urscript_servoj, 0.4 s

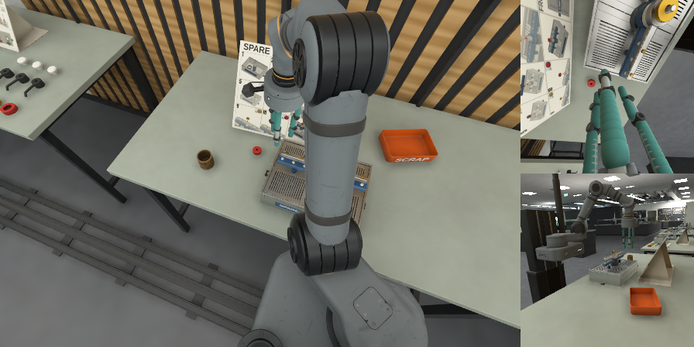R joints -56 27 23 101 -19 67 42, 457 300 997, -1 -1 -100, -51 -86 1, 46. Torso joints 763. Base. Camera 2 192 1580, 46 17 -87, 35 -94 0
servoj([-0.9780, 0.4689, 0.3940, 1.7657, -0.3273, 1.1650, 0.7263])
rq_move(163)
set_torso([0.763])
set_base([0.000, 0.000, 0.0000])

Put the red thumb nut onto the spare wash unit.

servoj([-1.0141, 0.4036, 0.6684, 1.5901, -0.2796, 1.0287, 0.8667])
set_base([0.000, 0.000, -0.0002])
